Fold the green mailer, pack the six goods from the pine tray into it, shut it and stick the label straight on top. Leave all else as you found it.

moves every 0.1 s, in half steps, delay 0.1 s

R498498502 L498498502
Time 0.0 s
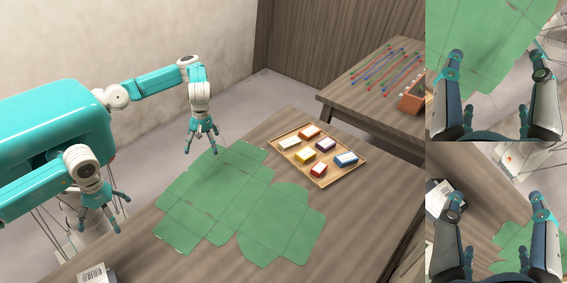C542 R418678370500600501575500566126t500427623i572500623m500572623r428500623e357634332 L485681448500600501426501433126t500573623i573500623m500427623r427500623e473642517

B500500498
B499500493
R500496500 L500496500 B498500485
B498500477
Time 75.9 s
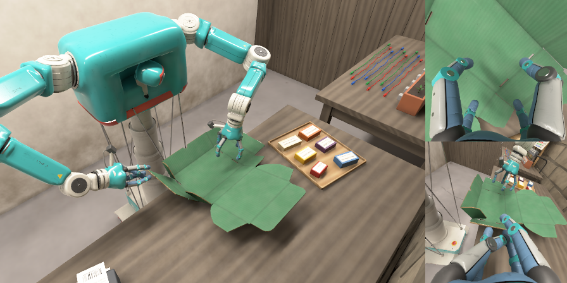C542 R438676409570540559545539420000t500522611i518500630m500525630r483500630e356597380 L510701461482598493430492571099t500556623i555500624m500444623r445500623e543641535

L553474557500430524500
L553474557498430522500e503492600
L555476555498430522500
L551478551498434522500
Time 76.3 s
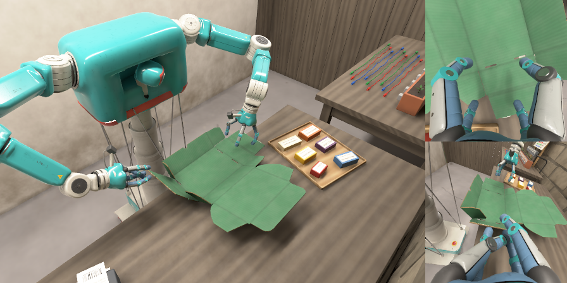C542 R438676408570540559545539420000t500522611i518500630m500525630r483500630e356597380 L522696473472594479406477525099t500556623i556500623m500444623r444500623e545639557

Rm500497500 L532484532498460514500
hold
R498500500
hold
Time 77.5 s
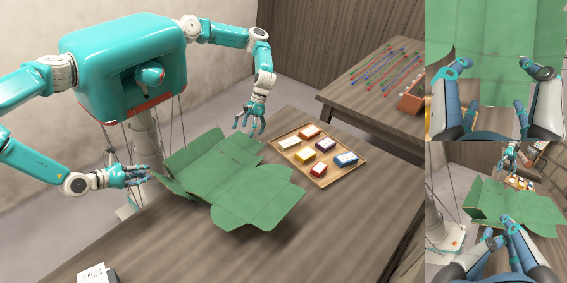C542 R438676409570540559545539420000t500522611i518500630m500525630r483500630e356597380 L529693480470590469406467496099t500556623i556500623m500444623r444500623e544636569

R500498500498500498500
R506498500496502498500
R516500496490502498500
R528502494484502496500
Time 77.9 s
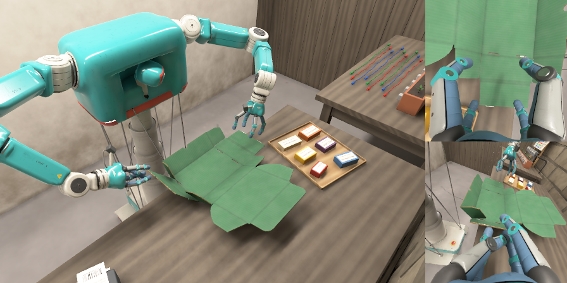C542 R438676408571540558545538419000t500522611i518500630m500526631r483500630e356597380 L529693480470590470406467496099t500556623i556500623m500444623r444500623e544636569

R538502490478504496500e518502496
R544502489474506496500m500497499e522502496
R550502489470506496500e522504496
R554502489466506498500e522508496
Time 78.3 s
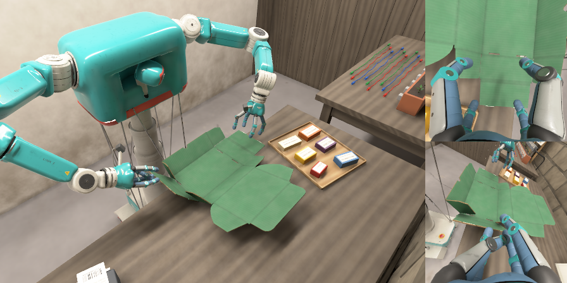C542 R447677406574546549544523413000t500522611i518500630m500525631r483500630e359597380 L529693480470590469406467496099t500556623i556500623m500444623r444500623e544636569

R558500487462506498500e526506496
R556500489458504502500e530510496
R552498493458502506500
R546496497458500510500
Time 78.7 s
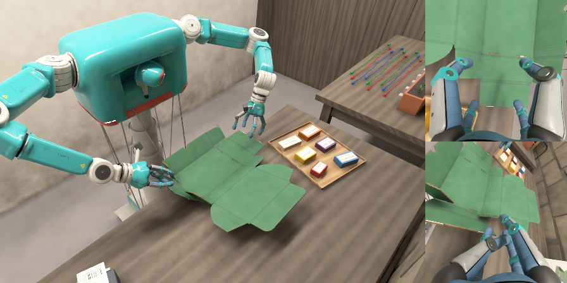C542 R458679403576555535541501409000t500522611i518500630m500525630r483500630e365599379 L529693480470590470406467496099t500556623i556500623m500444623r444500623e544636569

R538496500458498514500m500497500e528514496
R532492506458494518500e526518496
R520494512462490522500e530516498
R510492516464486524500e532514500
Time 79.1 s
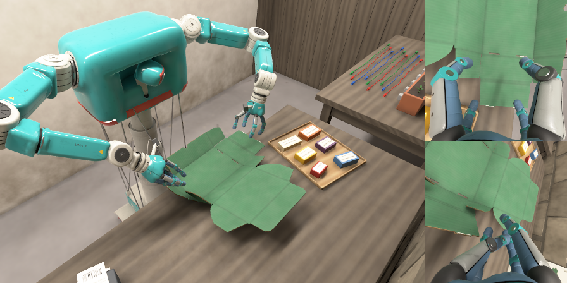C542 R468679403569571513544473415000t500522611i518500630m500526631r483500630e372601378 L529693480470590469406467496099t500556623i556500623m500444623r444500623e544635569

R500488520466482528500e530514500
R492486524470478530500e532514502
R484484526474476530500m500497499e528510502
R478482528478474532500e526510502
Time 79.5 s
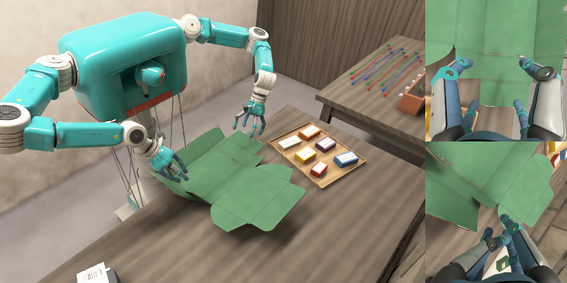C542 R469677406552585502561464430000t500522611i518500630m500526631r483500630e378604378 L529693480470590469406467496099t500556623i556500623m500444623r444500623e544636569

R476478528480474530500e526514502
R472480526484474528500e522516502
R472480522488474526500e518508502
R474480520490476524500e518510502
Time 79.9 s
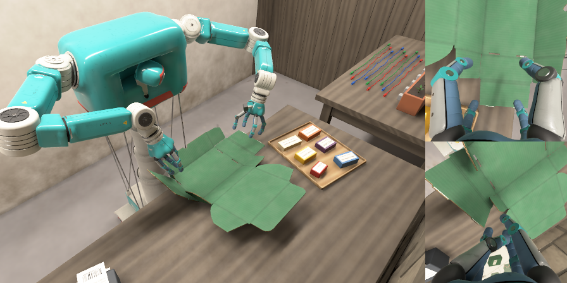C542 R463673412533595497581470449000t500522611i518500630m500525630r483500630e384607379 L529693480470590469406467496099t500556623i556500623m500444623r444500623e544636569

R478480516492480518500e516508504
R480484514494484514500m500497500e510504502
R484488510496490512500e510504502
R492490504498494506500e506500502
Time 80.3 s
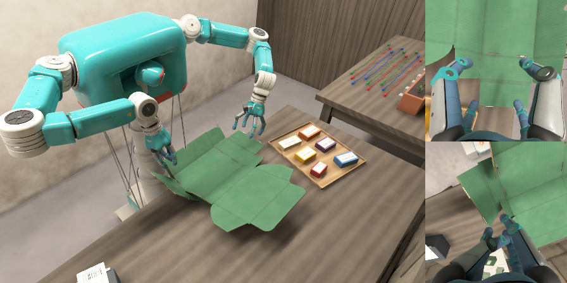C542 R458670416519598495591480465000t500522611i518500630m500525630r483500630e386608379 L529694480470590470406467496099t500556623i556500623m500444623r444500623e544636569

R496496502e504502502
hold
hold
Rm500497499
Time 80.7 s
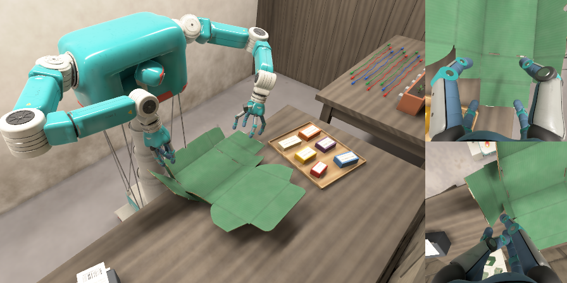C542 R457669416516598495593483467000t500522611i518500630m500526631r483500630e387608379 L529693480470590469406467496099t500556623i556500623m500444623r444500623e544636569

Rr499500500
Rt500490507i507500501m500504500r492500501
Rt500465518i525500501m500521500r475500501
Rt500438520i543500497m500538496r457500497
Rt500420507i547500492m500543492r453500492
